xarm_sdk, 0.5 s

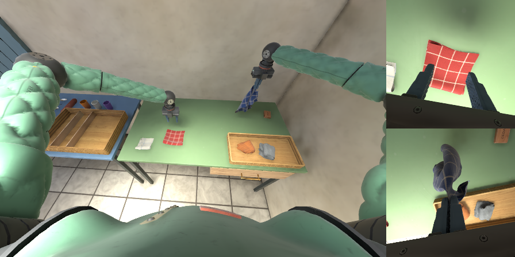R 871 -413 1162, 0 0 -100, -6 -100 1, 2. L 769 151 944, 0 0 -100, -5 -100 0, 55. Base. Head 0 52. Camera 143 -3 1665, 61 0 -80, 0 -100 0
right.set_servo_cartesian([870.9, -412.8, 1161.8, 179.7, 0.2, -3.2])
right.set_gripper_position(17)
left.set_servo_cartesian([768.6, 150.5, 944.1, -179.9, 0.2, -3.1])
left.set_gripper_position(423)
base.move(0.0, 0.0, 0.0)
head.move(0.0, 52.1)

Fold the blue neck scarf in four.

right.set_servo_cartesian([870.9, -412.9, 1161.8, 179.7, 0.2, -3.3])
right.set_gripper_position(0)
left.set_servo_cartesian([768.6, 150.4, 944.1, -179.9, 0.2, -3.1])
head.move(0.2, 52.0)
